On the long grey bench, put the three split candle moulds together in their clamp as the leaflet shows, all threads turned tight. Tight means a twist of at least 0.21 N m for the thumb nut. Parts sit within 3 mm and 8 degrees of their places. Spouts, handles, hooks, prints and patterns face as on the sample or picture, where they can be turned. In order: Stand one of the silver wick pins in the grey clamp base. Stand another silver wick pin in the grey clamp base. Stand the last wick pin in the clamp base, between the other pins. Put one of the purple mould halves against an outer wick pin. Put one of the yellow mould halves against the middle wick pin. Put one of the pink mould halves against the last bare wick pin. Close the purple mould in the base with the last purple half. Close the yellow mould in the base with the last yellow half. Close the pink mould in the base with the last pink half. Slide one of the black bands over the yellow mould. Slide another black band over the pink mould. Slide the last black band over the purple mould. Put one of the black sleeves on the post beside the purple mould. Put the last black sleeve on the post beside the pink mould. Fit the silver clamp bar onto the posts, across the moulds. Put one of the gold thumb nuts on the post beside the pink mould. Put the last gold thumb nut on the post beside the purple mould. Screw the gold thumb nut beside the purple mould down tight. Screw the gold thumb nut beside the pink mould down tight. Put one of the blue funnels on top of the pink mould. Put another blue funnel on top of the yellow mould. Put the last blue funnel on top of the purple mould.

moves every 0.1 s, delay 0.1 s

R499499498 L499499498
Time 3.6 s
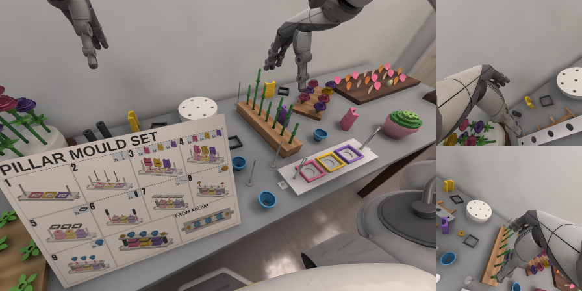C548 R539554356500600500465500594104t509490633i525612635m507613635r489613631e625542323 L432543363500600500535500406104t509510633i525388635m506387635r489387631e375522284 E480547

R499498498 L499498498
R500495499e499497501 L499495499e501497501
R500491499e499493501 L500492499e501493501
R500487498e499489502 L500488498e500489501
R499484498e499486502 L499484498e500486501
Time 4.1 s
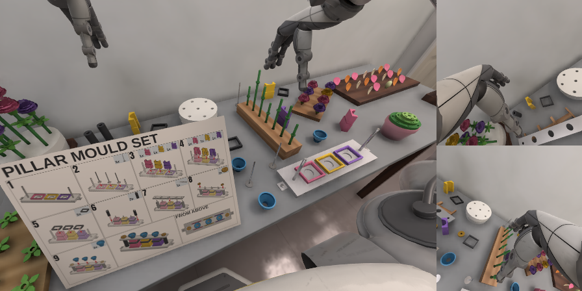C548 R540553356500600500465500594104t509490633i525612635m507613635r489613631e625542323 L432543363500600500535500406104t509510633i525388635m506387635r489387631e376522283 E480547

R499481498e499483502 L499480498e500483501
R499478498e498481502 L499478498e501481502
R500474499e498479503 L500475499e502479502
R500474499e498479503 L500474499e502478501
R499477499e498480502 L499476498e501479501
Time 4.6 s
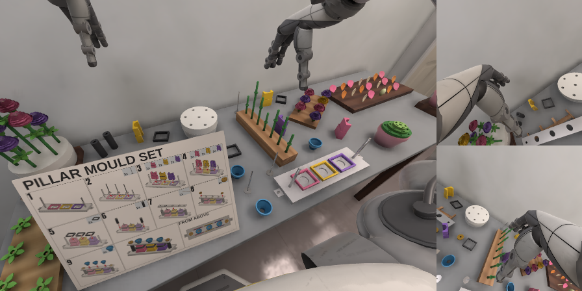C548 R540552356500600500465500594104t509490633i525612635m507613635r489613631e625542324 L432542363500600500535500406104t509510633i525388635m506387635r489387631e376523284 E480547

R499478498e498481502 L499478498e500481501
R499478498e499481502 L499479499e500481501
R499478499e499480502 L499478499e501480501
R500480499e499481501 L500479498e500481501
R500479498e499481501 L500479498e500481501
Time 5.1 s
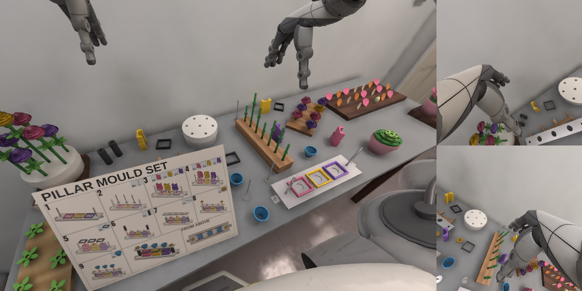C548 R539552356500600500465500594104t509490633i525612635m507613635r489613631e625542324 L432541363500600500535500406104t509510633i525388635m506387635r489387631e376522284 E480547

R499479498e499481502 L499480498e500481501
R499478498e498480502 L499478498e500481501
R499478498e499481502 L499479498e501481501
R500479498e499482502 L499479499e501482501
R500480499e499482502 L499480499e501482501
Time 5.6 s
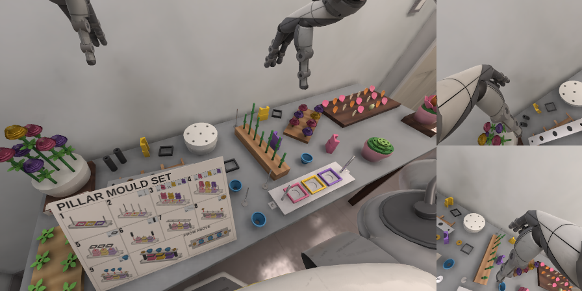C548 R539552356500600500465500594104t509490633i525612635m507613635r489613631e625542324 L432541363500600500535500406104t509510633i525388635m506387635r489387631e376522283 E480547

R499481499e499483502 L500482498e500483501
R499481498e499483502 L500481498e500483501
R499480498e499482502 L499480498e500482501
R500478498e499481502 L499478498e501481501
R500480498e499482502 L499480498e500482501
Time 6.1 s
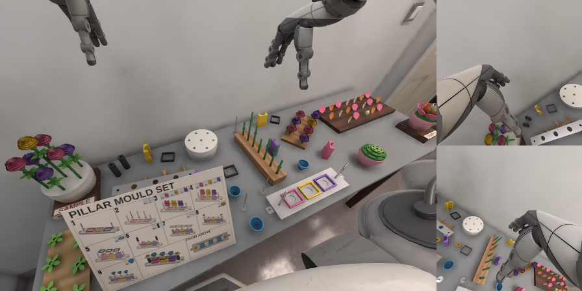C548 R539552356500600500465500594104t509490633i525612635m507613635r489613631e625542324 L432542363500600500535500406104t509510633i525388635m506387635r489387631e376522283 E480547

R499479498e499481502 L499480498e500481501
R499478499e498480502 L500478498e501480501
R499479499e498482502 L499478498e501482502
R500480498e499482502 L499480498e501483502
R500480498e499481502 L499481499e500481501
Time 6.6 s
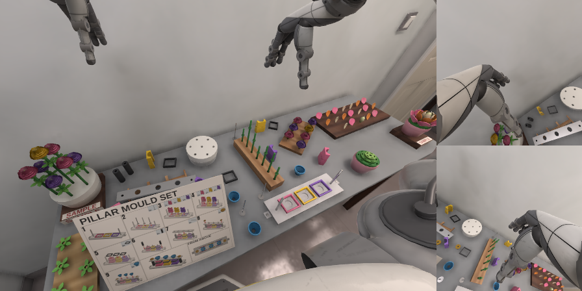C548 R539552356500600500465500594104t509490633i525612635m507613635r489613631e625542324 L432541363500600500535500406104t509510633i525388635m506387635r489387631e376522283 E480547

R499477498e499480502 L500478498e501479501
R499478498e498480502 L500477498e501480501
R499479498e499482502 L499479498e501482501
R499481498e499483502 L499481498e500484501
R500481498e499483502 L499481498e500483502
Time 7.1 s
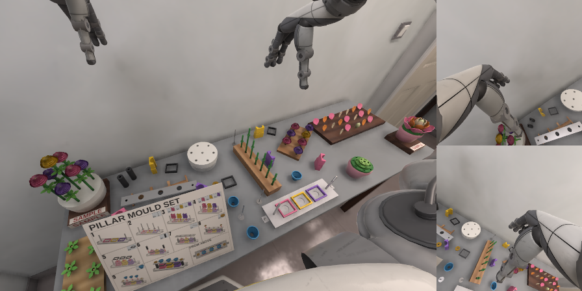C548 R539552356500600500465500594104t509490633i525612635m507613635r489613631e625541324 L432541363500600500535500406104t509510633i525388635m506387635r489387631e376522283 E480547

R500479498e499481502 L499479498e500481502
R499477498e499479502 L499478498e500479501
R499479498e499480502 L499479498e500480501
R499482498e500481501 L499482498e500481501
R499486498e500485501 L499486498e500485501
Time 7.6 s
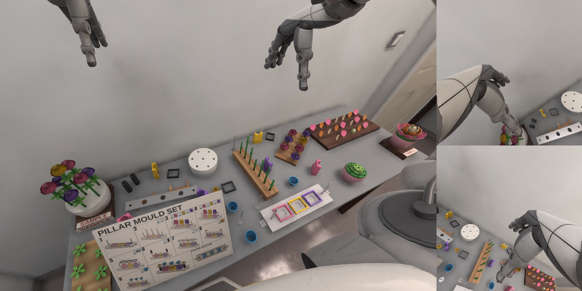C548 R540553356500600500465500594104t509490633i525612635m507613635r489613631e625542323 L432543363500600500535500406104t509510633i525388635m506387635r489387631e376523283 E480547

R500489498e499490501 L499489498e500490501
R500493498e499497502 L500494498
Re498499502 L500497498
R499498499
hold
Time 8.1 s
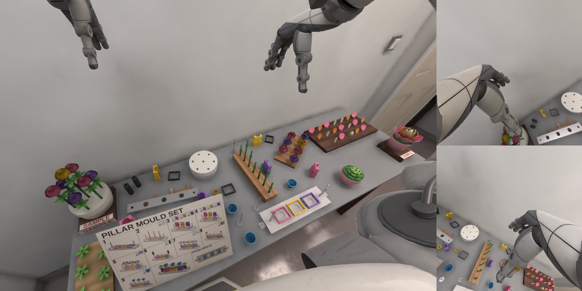C548 R540554356500600500465500594104t509490633i525612635m507613635r489613631e626541323 L432543363500600500535500406104t509510633i525388635m506387635r489387631e375522283 E480547

hold
L499498498
E500503
E502518
E505537
E506545
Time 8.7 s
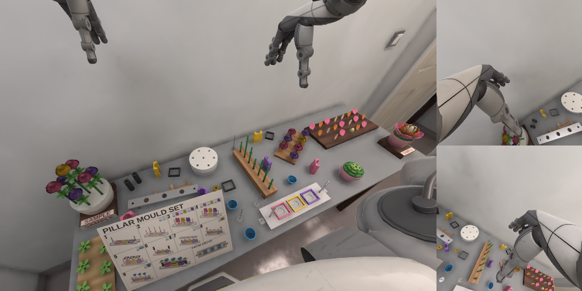C550 R540553356500600500466500594104t509490633i525612635m507613635r489613631e626541323 L432543364500600500534500406104t509510633i525388635m506387635r489387631e376521284 E480549

E505534
hold
hold
hold
hold
hold
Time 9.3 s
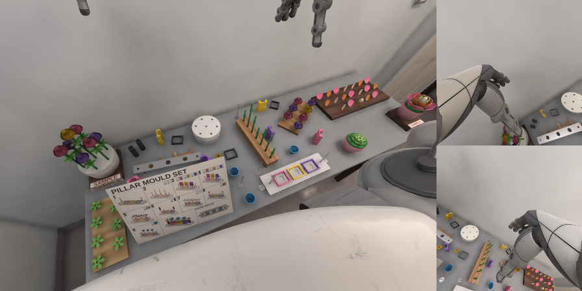C558 R543551357500600500468500595104t509490633i525612635m507613635r489613631e628539321 L435540366500600500532500405104t509510633i525388635m506387635r489387631e377519288 E481557

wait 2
Ri499500500m500493500r500499500
Ri496500500m499472494r499479500
Ri493500500m499446474r499445485
Ri493500499m500444451r500436458
Rm501465457r501454444
Rm501488476r502483456
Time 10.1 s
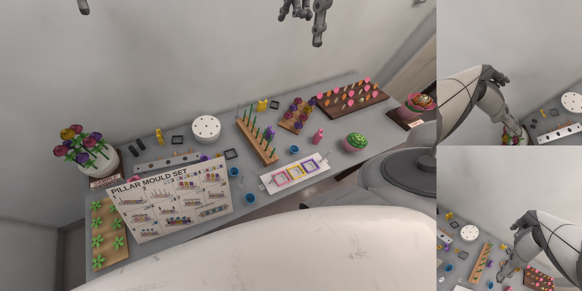C558 R543551357500600500468500595075t509490633i518609635m506552599r488550604e628539321 L435540366500600500532500405104t509510633i525388635m506387635r489387631e377519288 E481557

Rm501497492
Rm500499494r501501493
R499501497t501504501i500501500
R500509496t501507501i499498500
R501520495501499500500t502510501i500494500
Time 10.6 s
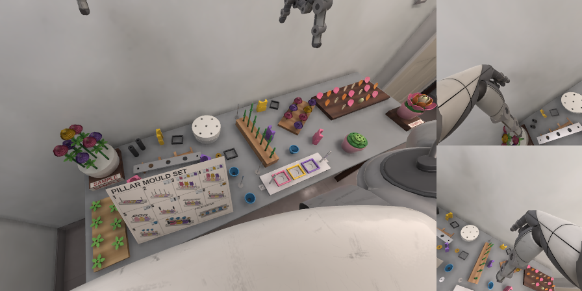C558 R543551356500600500468500595069t509492634i517608636m507547581r490544571e628539321 L435540366500600500532500405104t509510633i525388635m506387635r489387631e377519288 E481557

R501534493501497500500t502510500i500491500
R502545491501496500500t502510500i500490500
R503550490501497500500t502509500i500490500e516520481
R503552490501497501500t502510500i500490500e513524482
R502554490501496501500t502510500i500491500
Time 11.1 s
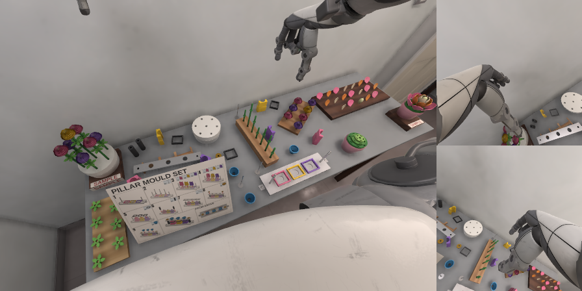C558 R544574353500600502463498593047t511507634i516593636m507547581r490544571e635545313 L435540366500600500532500405104t509510633i525388635m506387635r489387631e377519288 E481557

R502554490501496500500t502510500i500491500
R502553490501496500500t502509500i500490500
R502553490501496501500t502508500i500489499
R502554490501497501500t501507500i500488499
R503553489501497500500t501507500i500488500e504535484
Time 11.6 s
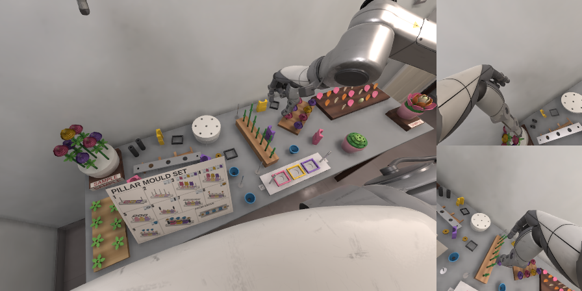C558 R545603349498600503456497590025t514521634i517578635m507546581r490544571e641558303 L435540366500600500532500405104t509510633i525388635m506387635r489387631e377519288 E481557

R503553490501496500500t501508500i500491500
R502553490501496500500t502510500i500496500
R502553490501497500500t500501499i500497499
R502553490501497500500t501509498i502488497m500501498r500500498
R502553491501496500500t500501500i500499500m500501500r500499500e498532481
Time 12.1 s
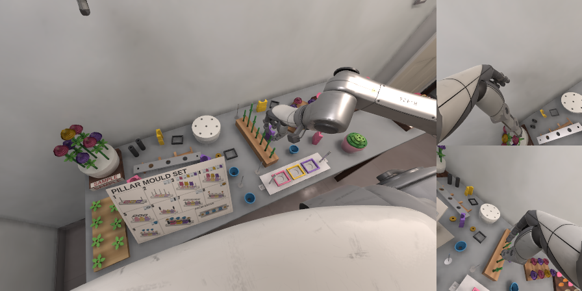C558 R546633344498600504450495587010t515531634i517568635m507546581r490544571e643576293 L435541366500600500532500405104t509510633i525388635m506387635r489387631e377519288 E481557

R502552491501496501500t500502501e497532479
R502550491501497501500t499499501i499502501m500500501r500500501
R502546491501498500500t500510497i501489497m500500497r500501498
R502536493501498500500t500502500i499500500m500499500r500501500
R501523495t500499501i499504501r500500501
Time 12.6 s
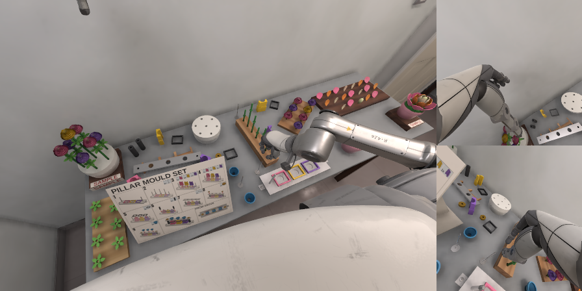C558 R548660340497600505445494584000t517538633i518559634m507547579r490544570e641591282 L435540366500600500532500405104t509510633i525388635m506387635r489387631e377519288 E481557

R500510497m500500502
hold
Ri500502500
hold
R499499499
hold
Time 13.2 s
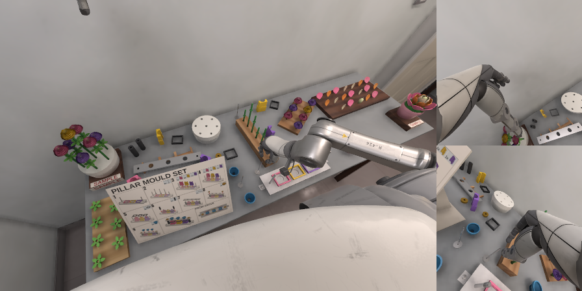C558 R548664340496600505445494583007t516534635i517566635m507547581r490544572e641594280 L435540367500600500532500405104t509510633i525388635m506387635r489387631e377519288 E481557

R499502499500499500500
R498508499
R498514499
R498518499
R499518499
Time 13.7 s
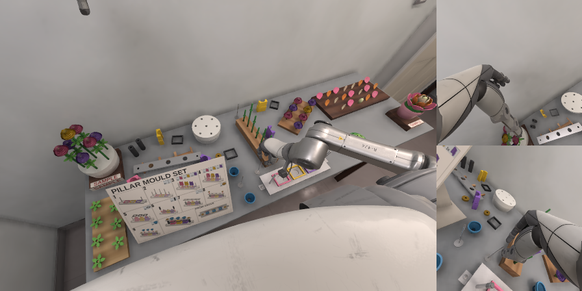C558 R548669340496600505444494583007t516534635i517567635m507547581r490544572e640596280 L435540367500600500532500405104t509510633i525388635m506387635r489387631e377519288 E481557

R500515499
R499509498
hold
hold
R500499499
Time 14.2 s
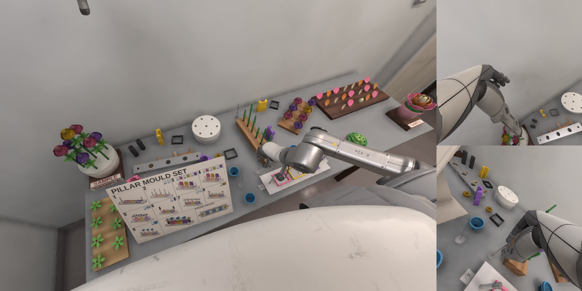C558 R548675340496600505444494583007t516534635i517567635m507547581r490544572e638600279 L435540367500600500532500405104t509510633i525388635m506387635r489387631e377519288 E481557

hold
Rt501505499i500498500
Rt501507499i500496500
Rt501506500
R500499499i500496500
Rt500503500i500496500
Rt501504500i501496500
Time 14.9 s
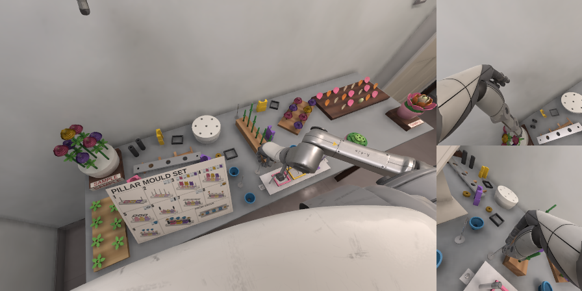C558 R548675340496600505444494583000t517540634i517563635m507547581r490544572e638600279 L435540367500600500532500405104t509510633i525388635m506387635r489387631e377519288 E481557

Rt501505500i501495500
Ri501495500
Rt500502499i500497499m500500498r500500499
Rm500500497r500500497
R499500499m500500497
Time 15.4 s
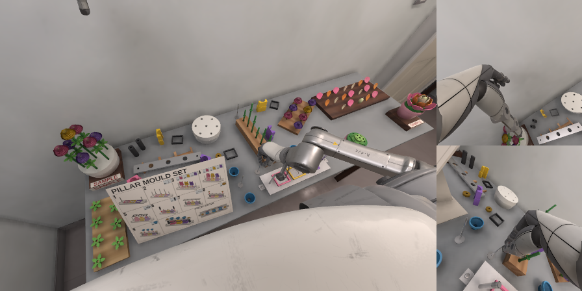C558 R548675340496600505444494583000t517543635i518559636m507547580r490544572e638599279 L435540367500600500532500405104t509510633i525388635m506387635r489387631e377519288 E481557

Rm500500497r500500497
hold
R499498498
hold
R499499498
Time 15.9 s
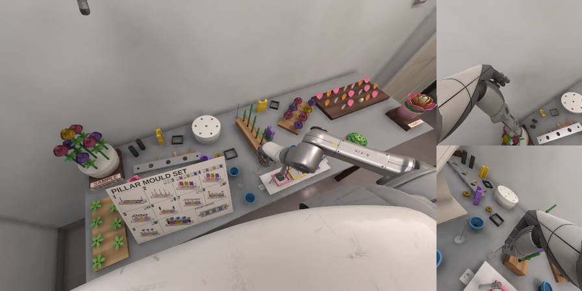C558 R548675340496600505444494583000t517542634i517559635m507547576r490544568e638600279 L435540367500600500532500405104t509510633i525388635m506387635r489387631e377519288 E481557

hold
hold
R499491499
R500482499
R502471499500501500500e506487502
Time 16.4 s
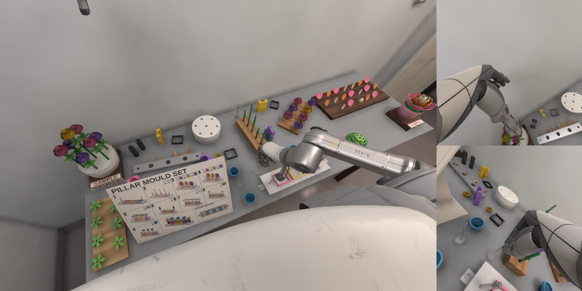C558 R547674340496600505444494583000t517542634i517559635m507547576r490544568e638599279 L435540367500600500532500405104t509510633i525388635m506387635r489387631e377519288 E481557

R506463499500503500500e509481501
R519462500500507500500
R533466501500512500500
R543475503500516500500
R549484504500518500500
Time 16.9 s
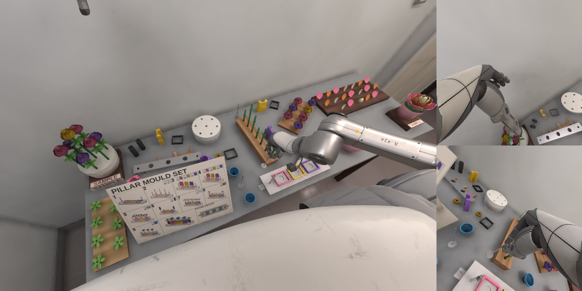C558 R556657341497600505453494588000t517542634i517559635m507547576r490544568e645585277 L435541366500600500532500405104t509510633i525388635m506387635r489387631e377519288 E481557

R551491504500518500500e510476473
R552495504500519499500
R552500503500519499500
R552504503500519499500
R552508504500519499500
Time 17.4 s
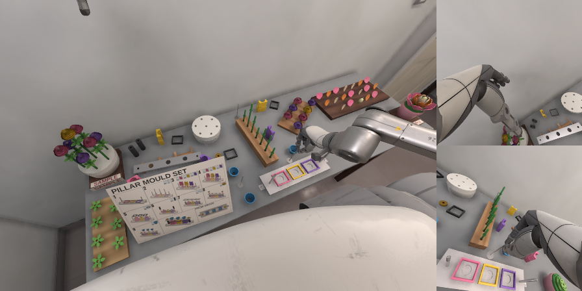C558 R582652344498600506484494599000t517542634i517559635m507547576r490544568e650572263 L435541367500600500532500405104t509510633i525388635m506387635r489387631e376519288 E481557

R552511504500519499500
R546515503501517499500
R538518502501514499500
R525518501500509499500
R512515500500504499500
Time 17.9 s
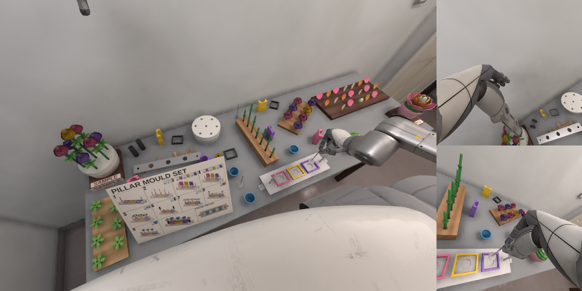C558 R607659346500600506515494599000t517542634i517559635m507547576r490544568e650574253 L435541367500600500532500405104t509510633i525388635m506387635r489387631e376519288 E481557

R503512499
R500509498
R500508498
R500509498
R500508499
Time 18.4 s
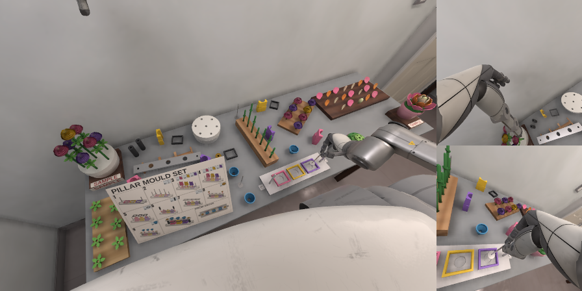C558 R610666346501600506518494598000t517542634i517559635m507547576r490544568e649579252 L435541367500600500532500405104t509510633i525388635m506387635r489387631e376519288 E481557

R499506499
R499503499
hold
hold
hold
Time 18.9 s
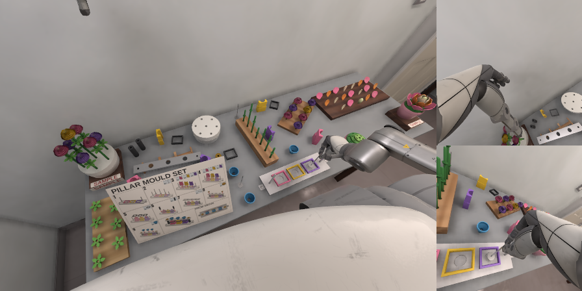C558 R610669346501600506518494598000t517542634i517559635m507547576r490544568e648581252 L435541367500600500532500405104t509510633i525388635m506387635r489387631e376519288 E481557

hold
hold
R500498498e499503499
hold
hold
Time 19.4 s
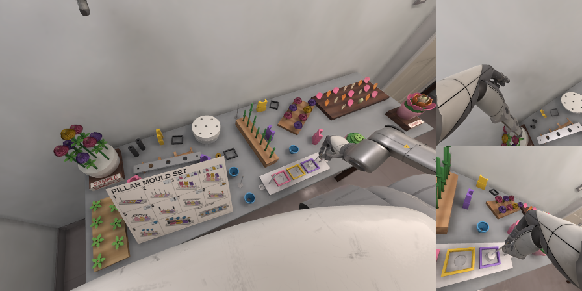C558 R611669346501600506518494598000t517542634i517559635m507547576r490544568e648582251 L435541367500600500532500405104t509510633i525388635m506387635r489387631e376519288 E481557

hold
R499502499
R498504500
R498504500
R499503499
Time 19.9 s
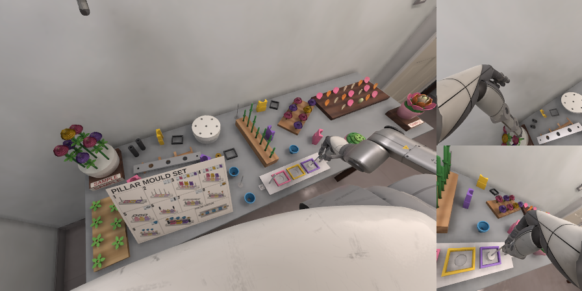C558 R610670346501600506518494598000t517542634i517559635m507547576r490544568e648583251 L435541367500600500532500405104t509510633i525388635m506387635r489387631e376519288 E481557

R500503499
R500503499
R500502499
R499502498
R499501498
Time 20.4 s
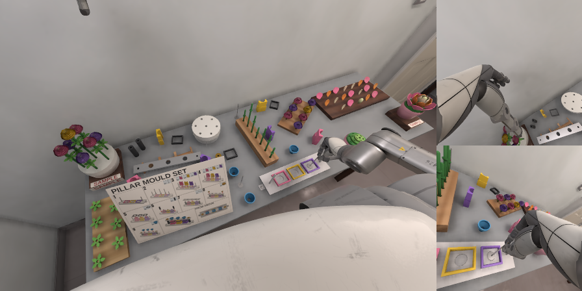C558 R610672347501600506518494598000t517542634i517559635m507547576r490544568e647585251 L435541367500600500532500405104t509510633i525388635m506387635r489387631e376519288 E481557

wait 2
Ri500499500
Rt500501500i500499500
Rt500499500i500501500
hold
Rt500498500i500501500
Rt500498500i500502500
Rt499495500i499505500
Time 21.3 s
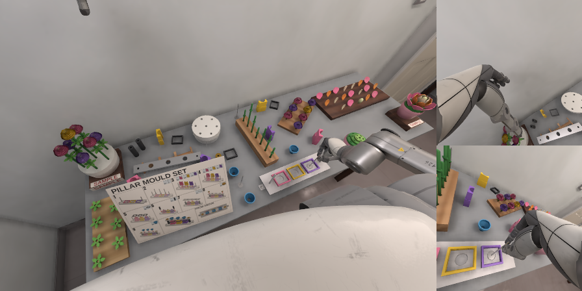C558 R610673346501600506518494598000t517541634i517560636m507547576r490544568e647585251 L435541367500600500532500405104t509510633i525388635m506387635r489387631e376519288 E481557

Rt499493500i499507500m500500502r500500502
Rr500500503
Rm500500502
Rm500500502
Rr500500501
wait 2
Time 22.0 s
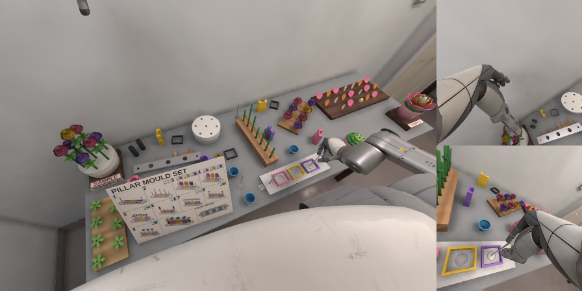C558 R610673346501600506518494598008t516534634i517567636m507547580r490544571e647585251 L435541367500600500532500405104t509510633i525388635m506387635r489387631e376519288 E481557

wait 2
R499496499
R499490499
R498481498
R494471497500498500500
R482470494500494500500
R465476490500488500500
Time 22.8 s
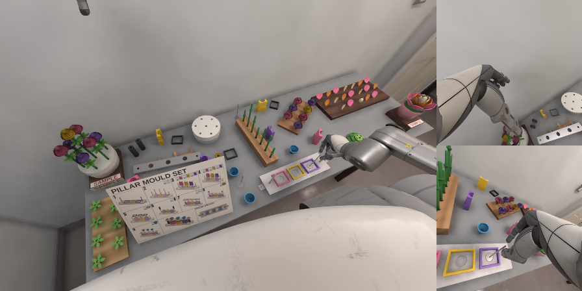C558 R609665346501600506517494598008t516534634i517567636m507547580r490544571e649579251 L435541367500600500532500405104t509510633i525388635m506387635r489387631e376519288 E481557

R452483486500483500500
R447489485500481500500
R446494485500481500500e499505518
R446497485500480501500e497510519
R446499484500480501500e496512522
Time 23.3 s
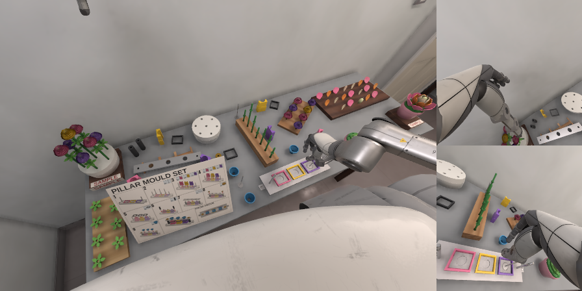C558 R586657340500600506489494599008t516534634i517567636m507547580r490544571e650575258 L435541367500600500532500405104t509510633i525388635m506387635r489387631e377519289 E481557

R446500484500480501500e493516526
R445501485500481500500
R445502485500481500500
R446503485500480501500
R446504485499480501500
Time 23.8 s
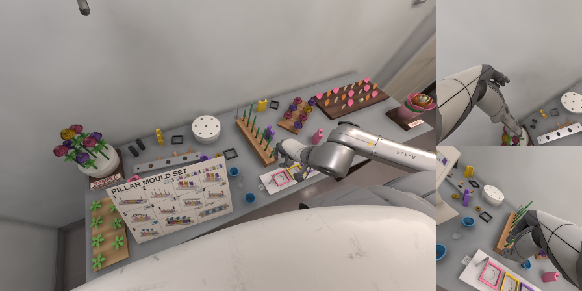C558 R557658332498600506454494589008t516534634i517567636m507547580r490544571e646586270 L435540367500600500532500405104t509510633i525388635m506387635r489387631e377519288 E481557

R447506485499481501500
R449508485500482501500e476535526
R458509487500485501500e477530521
R470508491500489501500e482521515
R483506495500494501500
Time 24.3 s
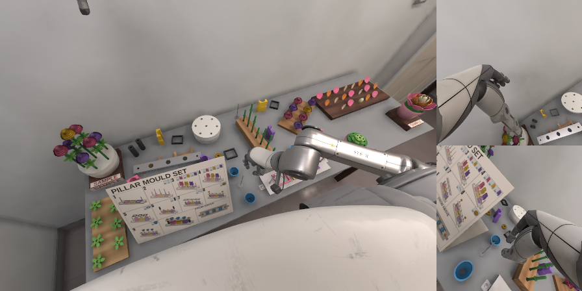C558 R531662325496600505428494569008t516534634i517567636m507547580r490544571e635602283 L435540367500600500532500405104t509510633i525388635m506387635r489387631e377519288 E481557

R493503497
hold
hold
hold
hold
R499506500
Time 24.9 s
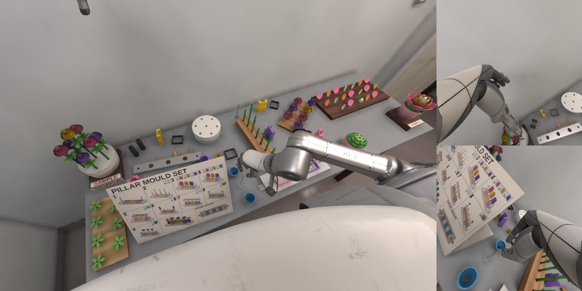C558 R526664324495600505425493566008t516534634i517567636m507547580r490544571e633606285 L435540367500600500532500405104t509510633i525388635m506387635r489387631e377519288 E481557

R499514501
R500519500499500499500
R500520499
R499517499500500500500
R500513499
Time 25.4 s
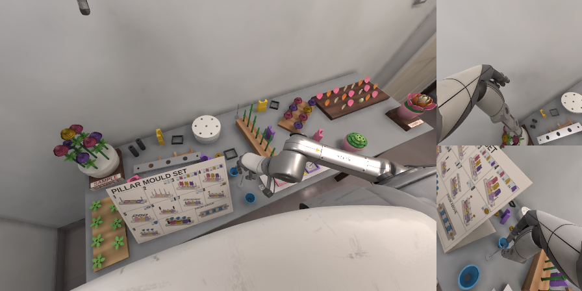C558 R526671324496600503425494566008t516534634i517567636m507547580r490544571e631608284 L435540367500600500532500405104t509510633i525388635m506387635r489387631e377519288 E481557

R500507499
hold
hold
hold
R499499498501500500500t501504500i501496500
Rt501505500i501494500
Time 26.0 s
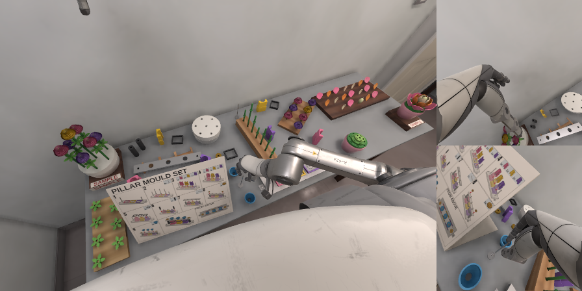C558 R526675324495600504425494566008t516534634i517567636m507547580r490544571e631609283 L435540367500600500532500405104t509510633i525388635m506387635r489387631e377519288 E481557

Rt501505500
Rt501505500i500494500
Rt501504500i500494500
Rt501504500i501494500
Rt501505500
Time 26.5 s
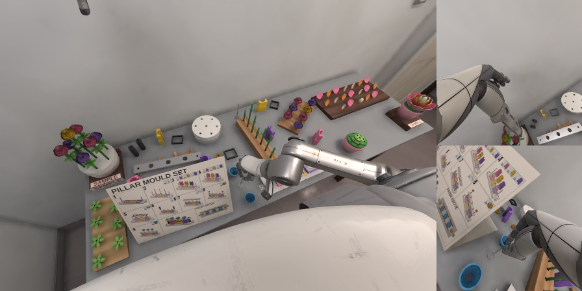C558 R526675324495600504425494565000t517540634i517560636m507547580r490544571e631610283 L435540367500600500532500405104t509510633i525388635m506387635r489387631e377519288 E481557

Rt500503499i501495498
Rm500500498r500500498
Rm500500497r500500497
Ri500497499
hold
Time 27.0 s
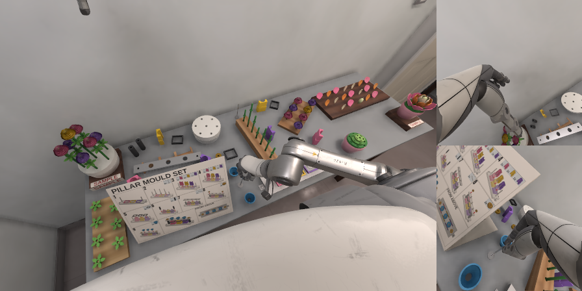C558 R526675324495600504425494565000t517541635i518557636m507548578r490544569e631610283 L435540367500600500532500405104t509510633i525388635m506387635r489387631e377519288 E481557

R499495499
R499487499
R503477499500502500500
R509467500500503500500
R517460501500506500500e515476500
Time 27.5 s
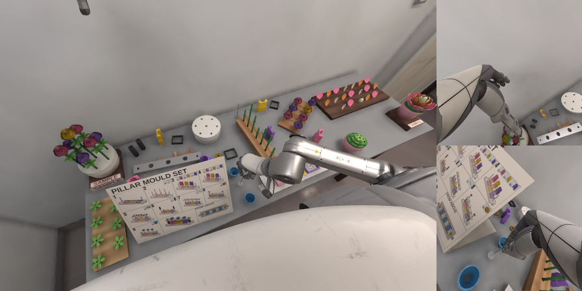C558 R527670324495600504425494566000t517541635i518558636m507547577r490544568e632608284 L435540367500600500532500405104t509510633i525388635m506387635r489387631e377519288 E481557

R525458502500508500500e519469496
R532459503500510499500
R536461504500512499500
R539465505500513499500
R543470506500514499500
